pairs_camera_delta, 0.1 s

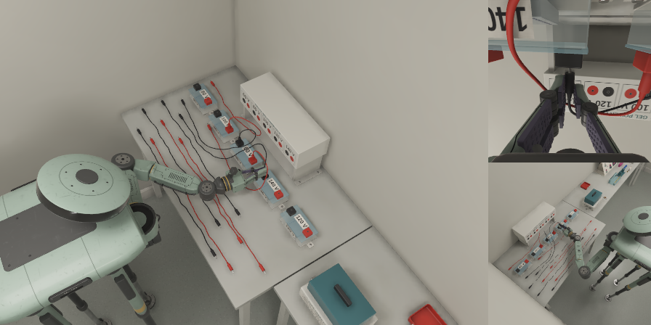R 74 33 1879, 92 -34 22, -40 -74 54, 10. Base. Camera 1669, 0 -57 -82

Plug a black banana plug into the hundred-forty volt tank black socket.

position x=+0 y=+6 z=+9 rotation rx=-0.1 ry=-0.1 rz=+0.1 grip=-10 | base forward=+0 left=+0 turn_left=+0.0
